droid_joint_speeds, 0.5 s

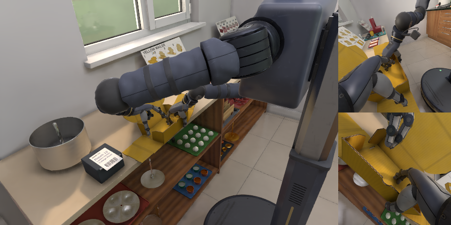R joints 15 11 -50 97 -7 -70 39, 466 -6 796, 2 -5 -100, 97 23 1, 66, tips 15 9 124, 24 95 125, 7 85 124, -10 41 59, -22 41 54. L joints 71 40 -106 72 -33 61 101, 464 146 882, -39 -21 -89, -7 98 -20, 96, tips 15 12 123, 24 -106 124, 6 -106 125, -10 -41 66, -22 -39 60. Torso joints 776. Base. Camera -120 715 1433, 56 -64 -52, -78 -62 -8

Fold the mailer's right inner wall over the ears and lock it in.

[0.00, 0.00, 0.00, 0.00, 0.00, 0.00, 0.00, 0.46, 0.000, 0.000, 0.000, 0.000, 0.000, 0.000, 0.000, 0.000, 0.000, 0.000, -0.001, 0.006, 0.002, -0.001, 0.003, -0.17, -0.20, 0.04, -0.45, 0.04, 0.14, -0.23, 0.00, 0.000, 0.000, 0.000, 0.000, 0.000, 0.000, 0.000, 0.000, 0.000, 0.000, 0.000, 0.000, 0.000, 0.000, 0.000, 0.000, 0.000, 0.000, 0.000]
